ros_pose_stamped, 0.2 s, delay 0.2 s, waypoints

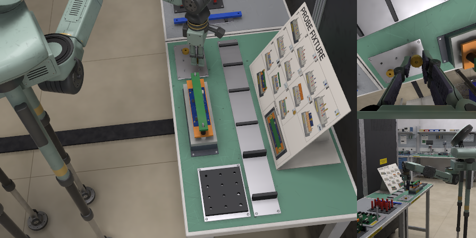R 669 -51 878, 0 0 -100, -67 -74 0, 23. Camera 201 -952 1918, 23 55 -81, 89 -45 -6
pose: {position: {x: 0.6686, y: -0.0512, z: 0.8781}, orientation: {x: -0.934, y: 0.358, z: 0.000, w: 0.001}}
gripper: {position: 0.0232}

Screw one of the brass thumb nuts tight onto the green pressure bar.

pose: {position: {x: 0.6369, y: -0.0912, z: 0.9381}, orientation: {x: -0.978, y: 0.209, z: -0.002, w: 0.001}}
gripper: {position: 0.0000}
